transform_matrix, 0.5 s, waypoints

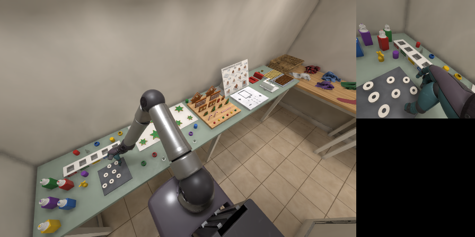R 517 290 62, -19 32 -93, 86 50 0, 51, tips 15 2 124, 15 93 125, 6 43 74, -10 41 65, -22 39 60. Base. Camera 9 113 890, 55 -36 -76, -55 -84 0
matrix: -0.466 0.864 -0.190 0.517 0.804 0.504 0.316 0.290 0.369 -0.005 -0.929 0.062; gripper: 0.051; thumb: 0.015 0.002 0.124; index: 0.015 0.093 0.125; middle: 0.006 0.043 0.074; ring: -0.010 0.041 0.065; little: -0.022 0.039 0.060
base: 0.000 0.000 0.000

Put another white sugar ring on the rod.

matrix: -0.473 0.861 -0.189 0.521 0.799 0.509 0.321 0.298 0.373 0.001 -0.928 0.053; index: 0.015 0.092 0.125; middle: 0.006 0.044 0.074; little: -0.021 0.039 0.059
